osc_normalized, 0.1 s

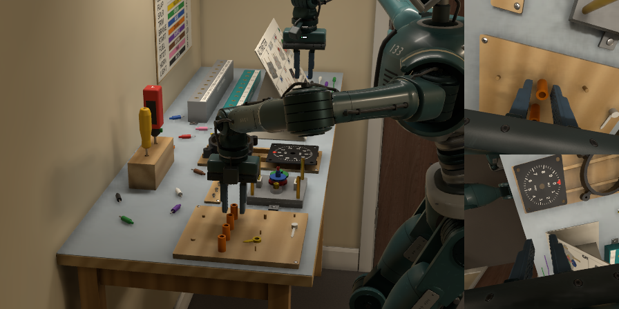R 351 -239 215, -1 -1 -100, 100 1 -1, 24. L 462 216 28, 0 0 -100, -100 -2 0, 29. Base. Camera 181 1768 809, 17 -91 -38, -98 -18 -1

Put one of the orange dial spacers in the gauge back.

[0.000, 0.000, 0.000, 0.000, 0.000, 0.000, 0.57, 0.001, 0.000, -0.003, 0.000, 0.000, 0.000, 0.86, 0.000, 0.000, 0.000]
